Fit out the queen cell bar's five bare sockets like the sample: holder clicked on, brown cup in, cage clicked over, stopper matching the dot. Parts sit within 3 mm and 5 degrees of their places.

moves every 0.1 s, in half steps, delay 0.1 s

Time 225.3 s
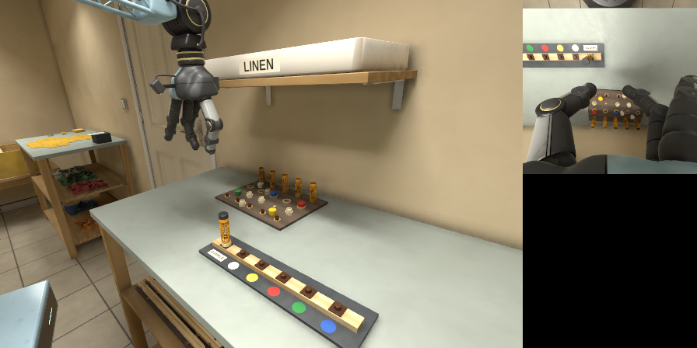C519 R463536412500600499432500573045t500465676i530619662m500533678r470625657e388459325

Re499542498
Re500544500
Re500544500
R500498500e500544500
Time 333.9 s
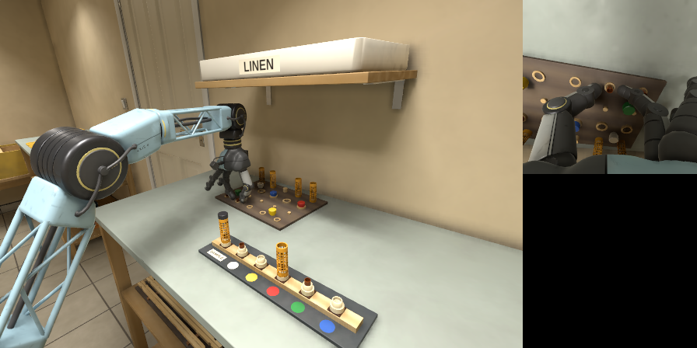C519 R477597466500600499424501566023t500475676i530624657m500521678r470624657e419532366

Rt500505500m500494500
Rt500505500m500494500
Rt500505500m500494500
Rt500506500m500494500
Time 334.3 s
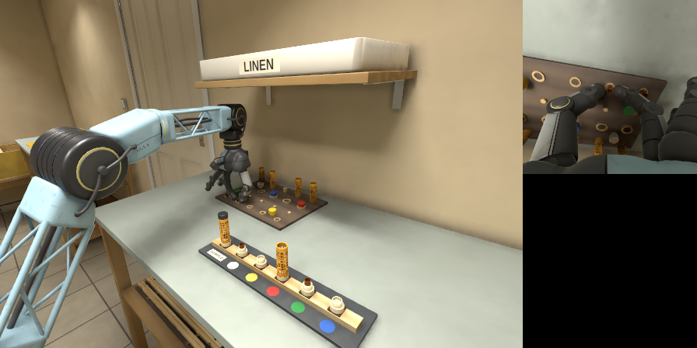C519 R477597466500600499425501566012t500480676i530624657m500515678r470624657e419532366

Rt500501499m500498499
Rt500503498i500498502m500494497r500499501
Rt500506497i500493506m500490495r500493506
Ri500493506
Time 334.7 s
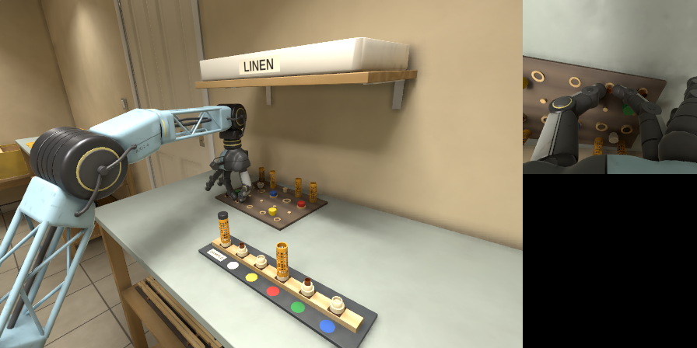C519 R476597466500600499424501566009t500481676i530624658m500513678r470624658e419532366

R499492498i500492506r500492506
R498478497i500492506r500492506
R488474486i500492506m500491497r500492506
R475482469i500492505r500492505
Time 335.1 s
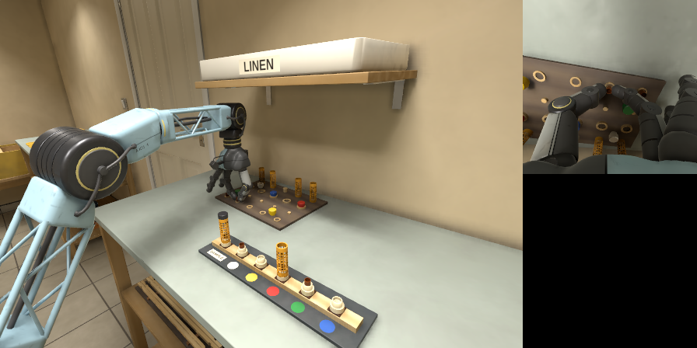C519 R476595465500600499424501566008t500482676i530614665m500513678r470614666e419532365

R464498442500502500500i500492505r500492505
R462512417500506500500i500492505r500492505
R475514399500514500500i500492505r500492505
R494506392500522500500i500492504r500493504
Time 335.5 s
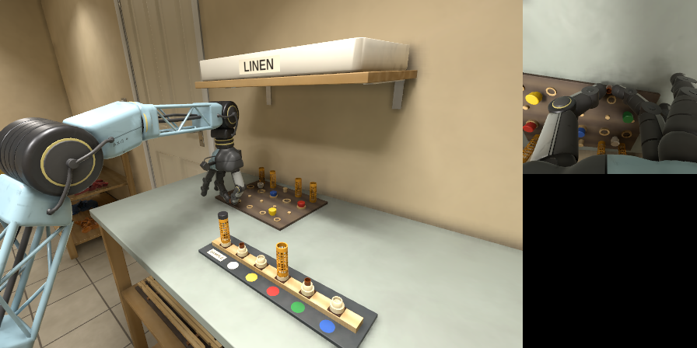C519 R469595453501600500426501568008t500482676i530604672m500513678r470604672e409523351

R514498390499528503500
R530490392499532503500i500496502
R538484394498532501500i500496502r500498501
R543480398498532501500
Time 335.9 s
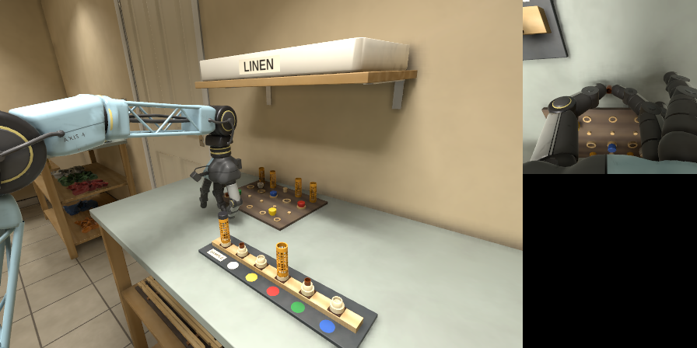C519 R473595431500600500441500581008t500482676i530597675m500513678r470599675e401518339

R547478400498532501500
R550478401498532501500
R550476401499530498500
R549478399499532498500
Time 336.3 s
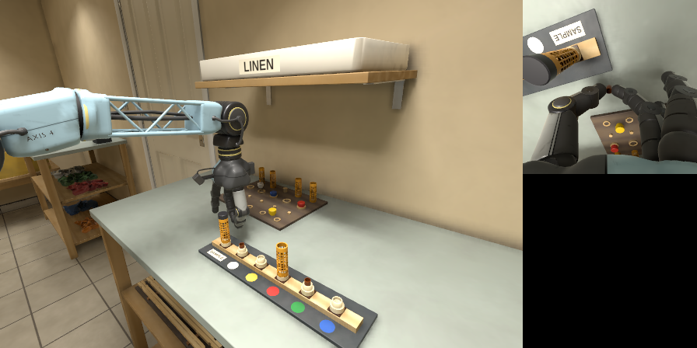C519 R482590411500600500461500592008t500482676i530595677m500513678r470598675e397516332

R548480397497532499500
R545482397498532501500
R541486402498528501500
R534488409500526500500
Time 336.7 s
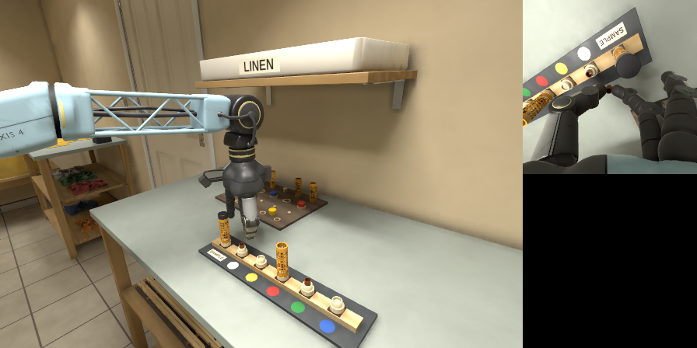C519 R491587390500600500482500598008t500482676i530595677m500513678r470598675e394515327

R525494424499518498500
R517500441499510498500
R511506462
R506506480
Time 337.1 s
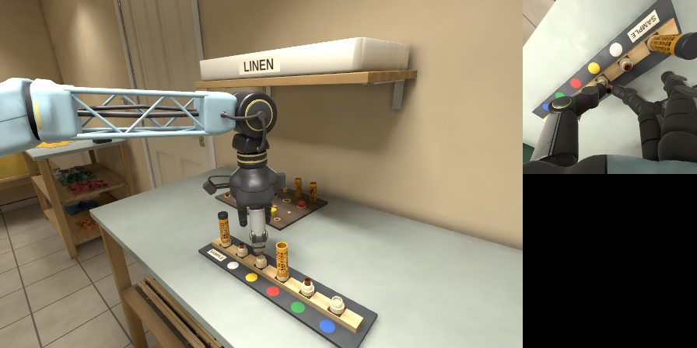C519 R496586376500600500493500600008t500482676i530595677m500513678r470598675e393515324

R502504492
hold
R500502500
hold
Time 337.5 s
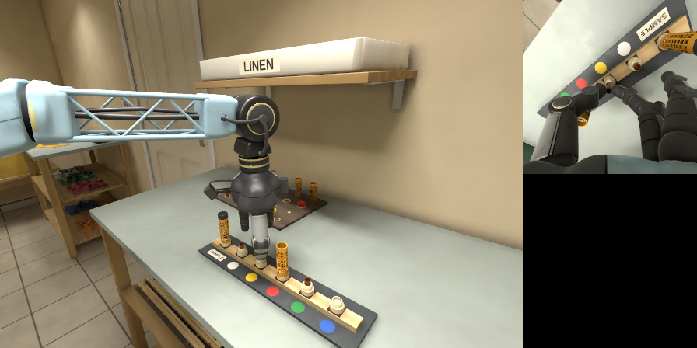C519 R496587374500600500493500600008t500482676i530595677m500513678r470598675e392514324

hold
hold
R500504500
R499506503
R499506503
